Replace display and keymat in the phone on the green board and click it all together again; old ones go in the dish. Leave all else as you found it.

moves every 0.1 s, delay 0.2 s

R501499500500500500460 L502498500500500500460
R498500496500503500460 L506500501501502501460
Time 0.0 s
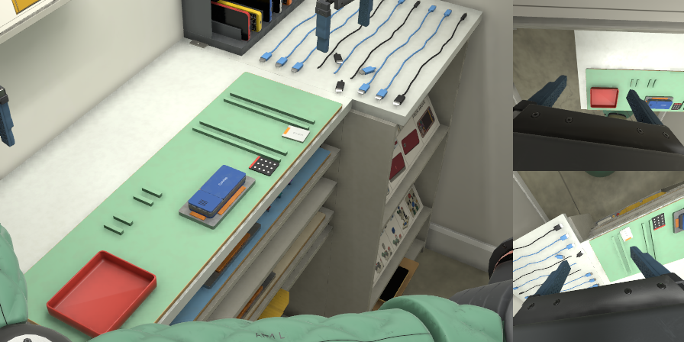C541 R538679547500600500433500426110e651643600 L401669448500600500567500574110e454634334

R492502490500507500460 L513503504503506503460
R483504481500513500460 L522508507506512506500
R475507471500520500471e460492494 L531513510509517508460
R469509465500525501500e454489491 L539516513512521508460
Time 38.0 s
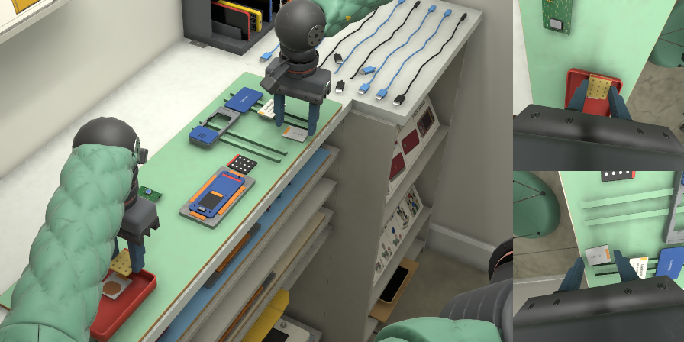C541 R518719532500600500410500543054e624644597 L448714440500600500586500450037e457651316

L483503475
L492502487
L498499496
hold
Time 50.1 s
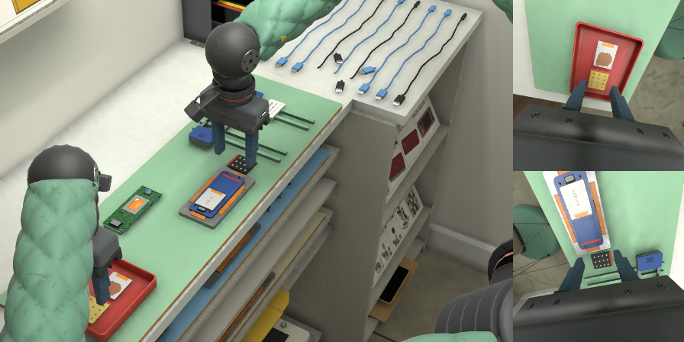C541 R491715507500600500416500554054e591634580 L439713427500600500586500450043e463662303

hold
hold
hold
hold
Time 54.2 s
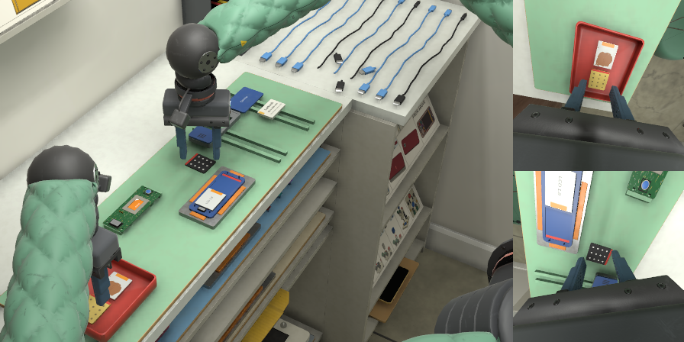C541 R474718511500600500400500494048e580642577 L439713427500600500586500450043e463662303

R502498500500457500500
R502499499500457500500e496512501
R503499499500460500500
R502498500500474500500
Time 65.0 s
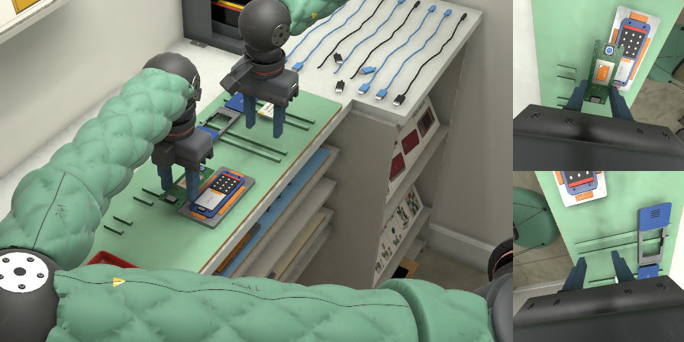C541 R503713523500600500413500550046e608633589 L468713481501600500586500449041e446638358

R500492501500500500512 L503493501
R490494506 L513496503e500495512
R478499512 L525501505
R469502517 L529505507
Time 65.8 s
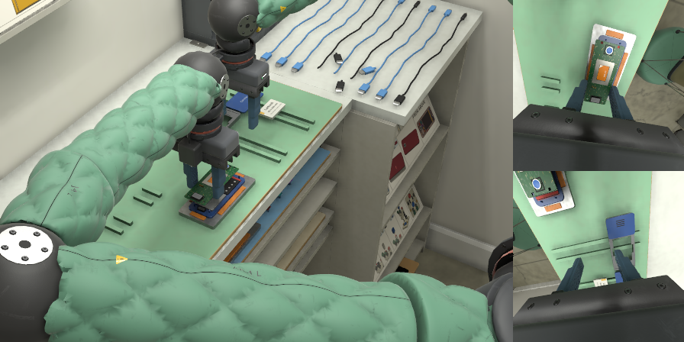C541 R488713530501600500414501551058e601636586 L479715484500600500586500449041e446635364

R487507507
R495505503
hold
hold
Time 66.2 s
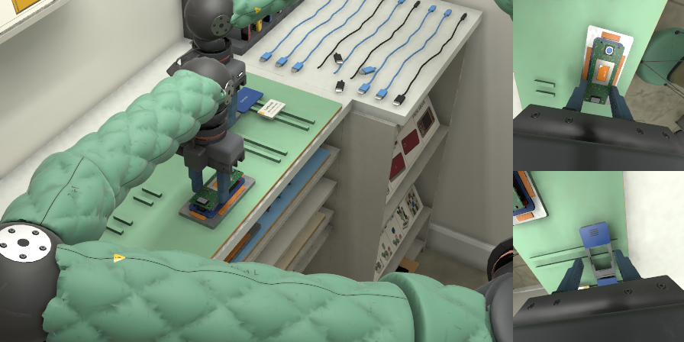C541 R480716535500600500414501551058e595638584 L480717484501600500586500449041e445636365

hold
L501501499499499501500
L501504499
L501505500
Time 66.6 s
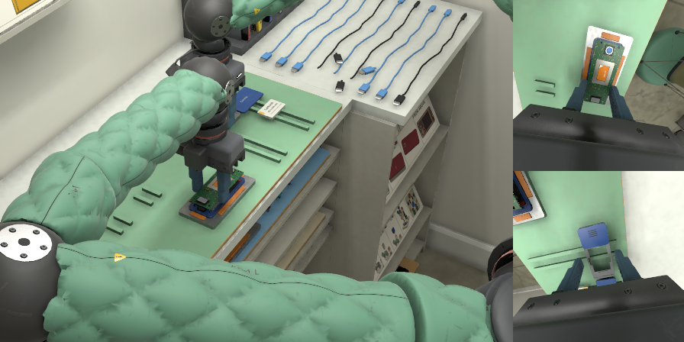C541 R480716535500600500414500551058e594639584 L480717484501600500586500449041e445636365

L501505500
hold
hold
hold
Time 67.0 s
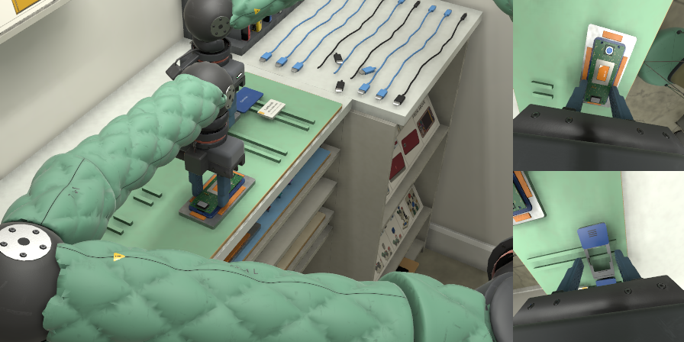C541 R480716535500600500414500551058e594639584 L480720484500600500586500450041e445637366

L501499500500500500510
L501499500500500500509
hold
L502498500
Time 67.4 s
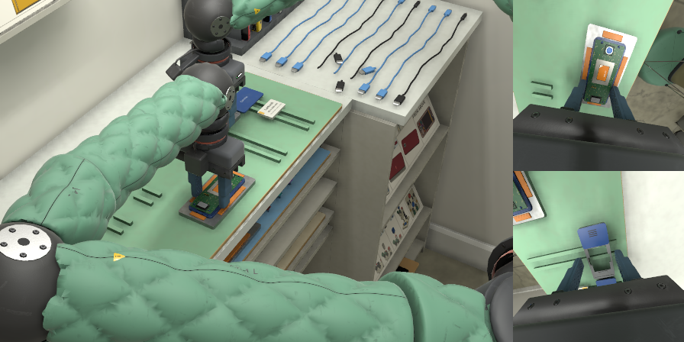C541 R480716535500600500414500551058e594639584 L480720484500600500586500450051e445637366

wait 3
R501504500
R501510500
R502511500
R502507500
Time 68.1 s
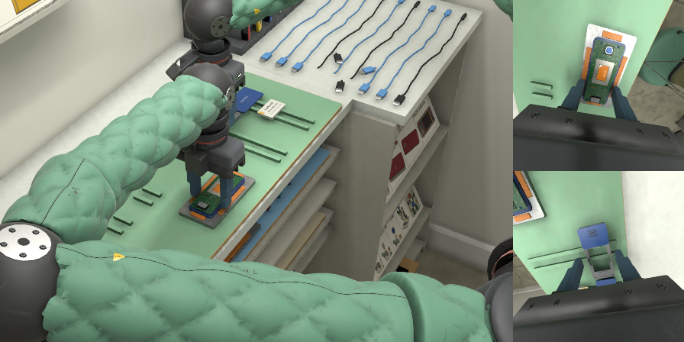C541 R479717535500600500414500551058e594639584 L480720484500600500586500450050e445637366

R501503500
hold
R501499500
R501499500500500500481
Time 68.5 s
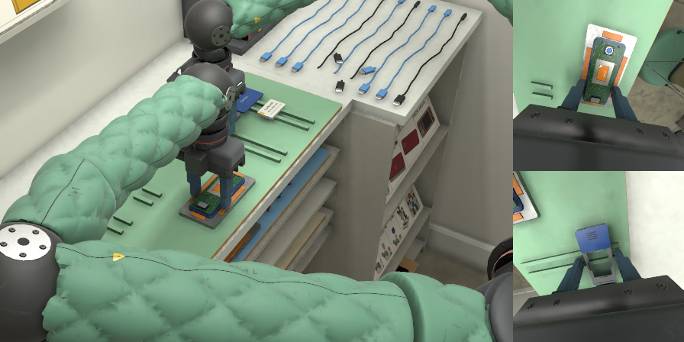C541 R480721535500600500414500551058e594641585 L480720484500600500586500450050e445637366

hold
hold
hold
hold
hold
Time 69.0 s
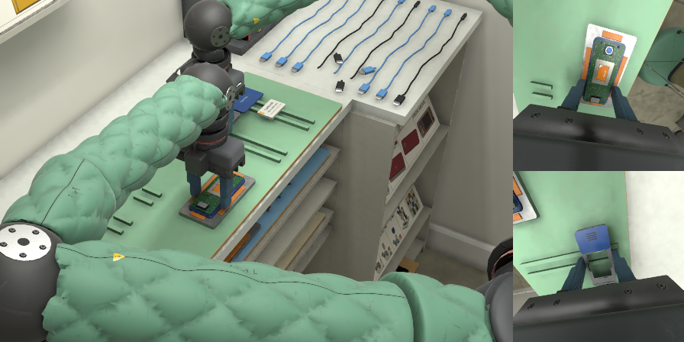C541 R479721535500600500414500551048e593641585 L480720484500600500586500450050e445637366

hold
R502499500
hold
R501500500
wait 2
L501489500e501496503
R501498500 L501478499e503491501
R502490500 L499469496
R502481498 L495469489
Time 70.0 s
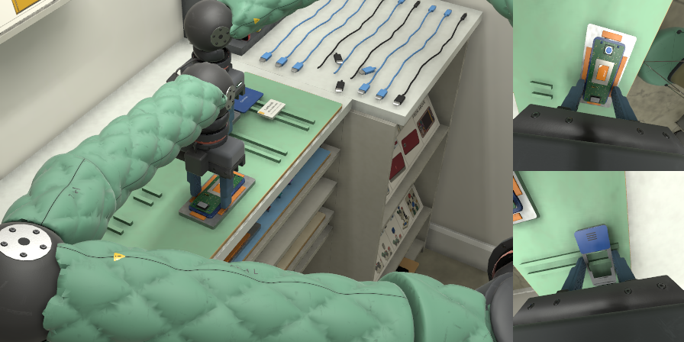C541 R479721535500600500414500551047e593641585 L480719484500600500586500450050e445636366

R502480486 L486475475
R503484471 L479485462e505510458
R503491456e482493487 L475494454e506516451
R504495449 L474497453e507520451
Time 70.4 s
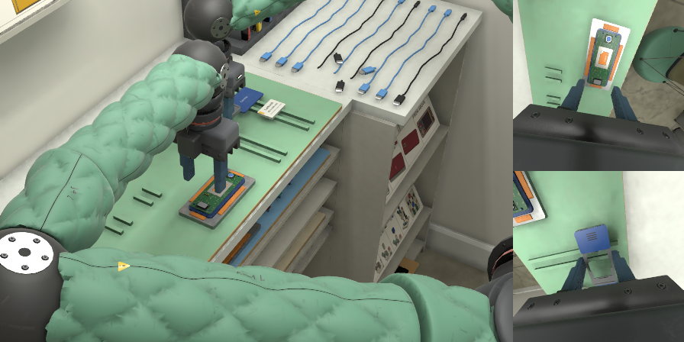C541 R480716533500600500414500551047e593639584 L477707479500600500586500450050e447634357

R505499444 L473498454e508523451
R505499445 L476499457e510521457
R505499445 L480499464
R505499449 L485498473
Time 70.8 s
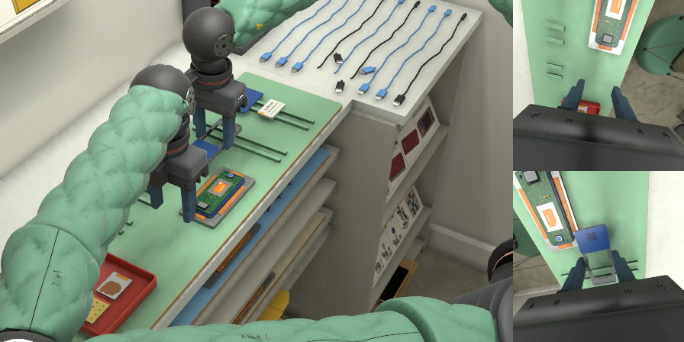C541 R481714512500600500414500551047e586634578 L466706459500600500586500450050e451641334

R504503460 L492498485
R503506474
R502508487
R502507496
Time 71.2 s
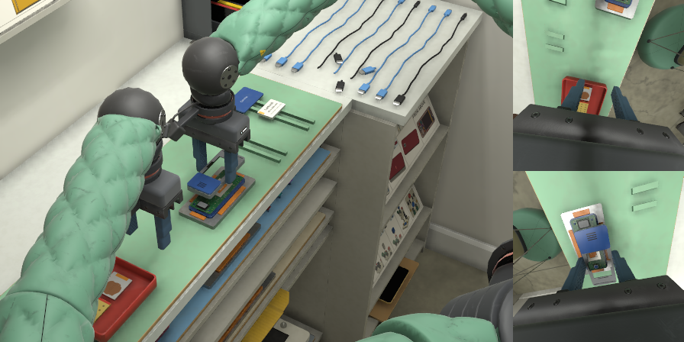C541 R482714491500600501414500551047e577632571 L458706447500600500586500450050e455648322

R501504499
hold
hold
hold
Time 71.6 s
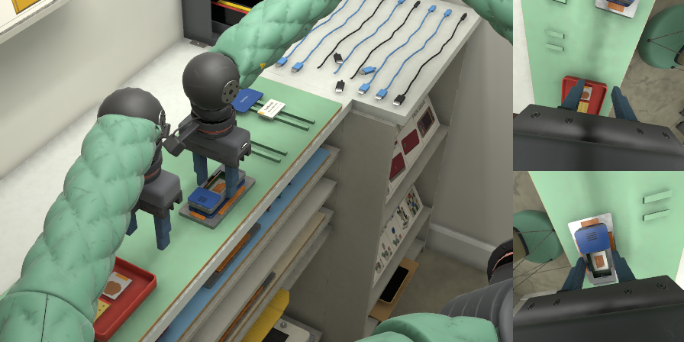C541 R482718488500600500414500551047e575634570 L458706447500600500586500450050e455648322

hold
hold
R502499501
hold
hold
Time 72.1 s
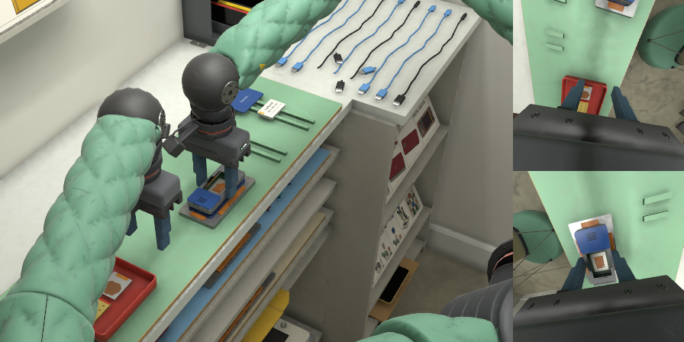C541 R482718488500600500414500551047e575634569 L458706447500600500586500450050e455648322

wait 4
R501499500
hold
hold
hold
R501500500
R501502500500501500500
hold
hold
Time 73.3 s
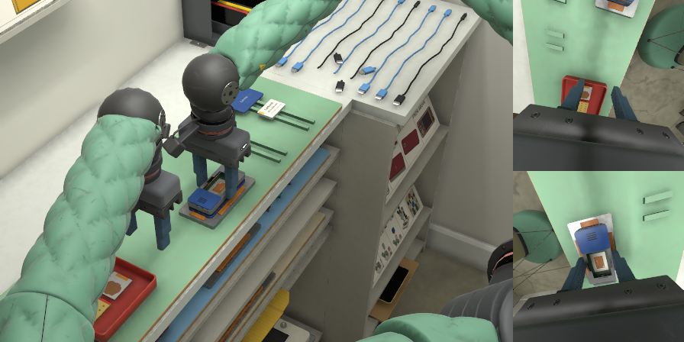C541 R482718488500600500414500551047e575634570 L458706447500600500586500450050e455648322

hold
R502500500
R502502500
R501504500
R501506500
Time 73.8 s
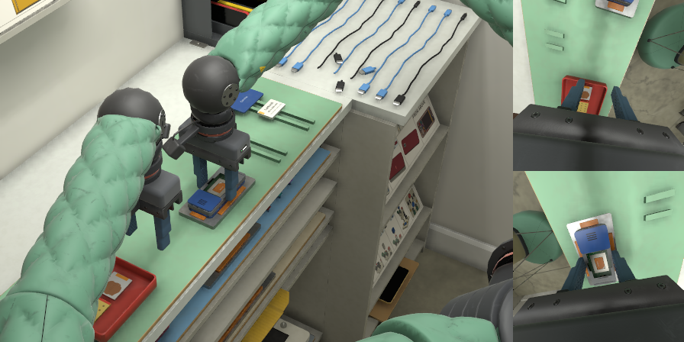C541 R482719488500600500414500552047e574634570 L458706447500600500586500450050e455648322

R501507500 L501499501
R501508500
hold
hold
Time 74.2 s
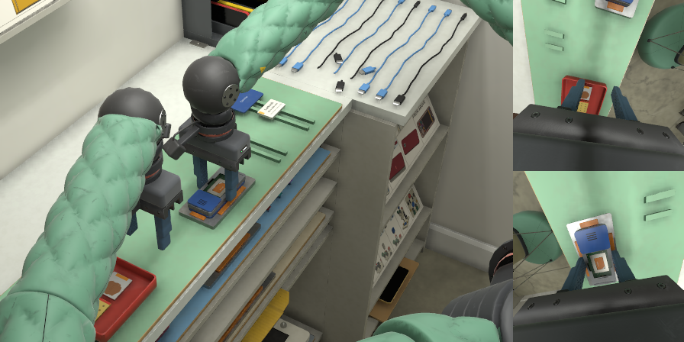C541 R482719488500600500414500552047e574635570 L459706447500600500586500450050e455648322

R501508500 L501498500
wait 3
R501505500e496503498
R501502500
R501499500
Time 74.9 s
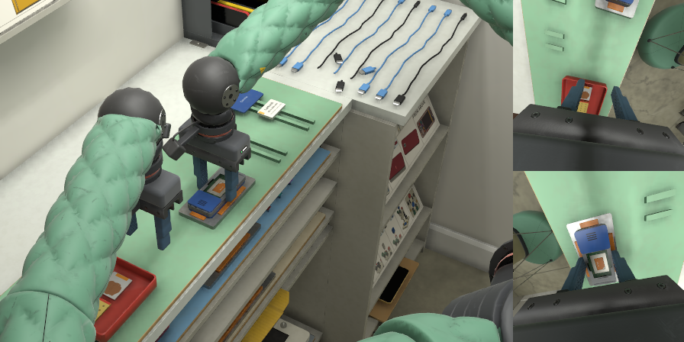C541 R482719488500600500414500552047e574635570 L458706447500600500586500450050e454648322

R501497500
hold
hold
R501498500
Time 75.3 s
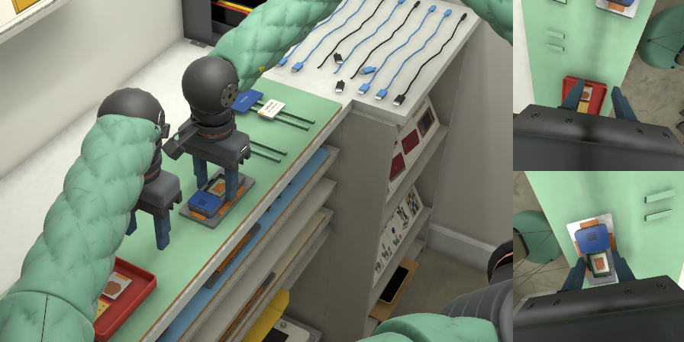C541 R482719488501600500414501552047e574634569 L458706447500600500586500450050e455648322

R501500500500500501510
R501500500500500501509
hold
hold
hold
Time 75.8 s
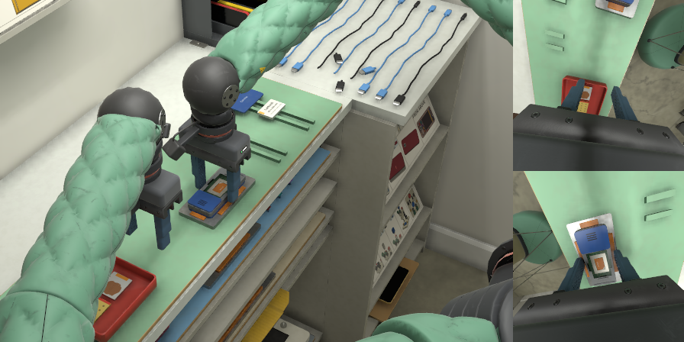C541 R482719488500600500414500552057e574634569 L458706447500600500586500450050e455648322

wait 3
R502491500
R502484502500500500488
R507483513
R512487527
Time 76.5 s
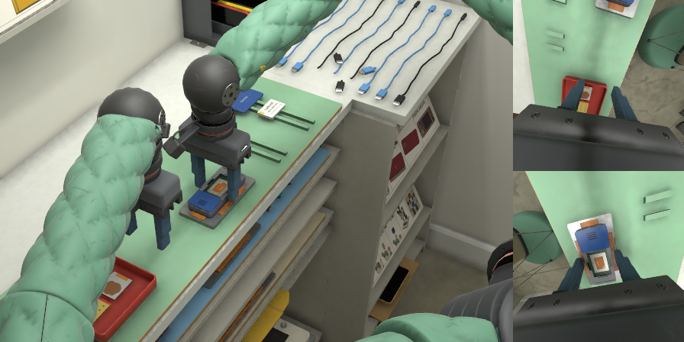C541 R482718488500600500414500552056e575633569 L458706447500600500586500450050e455648322

R517493540
R520497547e531505523
R521499551e534506524
R521498550e534507522
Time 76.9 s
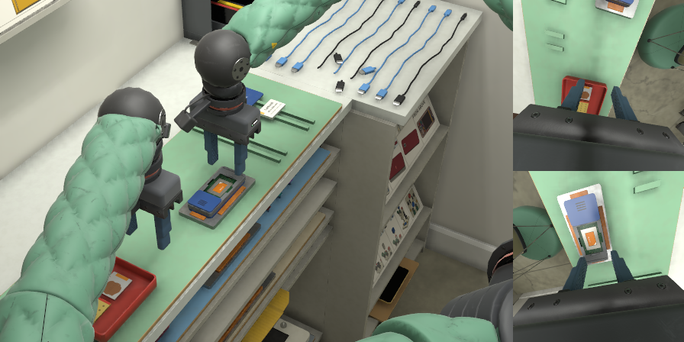C541 R487714500500600500414500552044e583632575 L458706447500600500586500450050e454648322

R521499550e535510522
R521499551e535510520
R521499552e535510519
R522499551e534510517
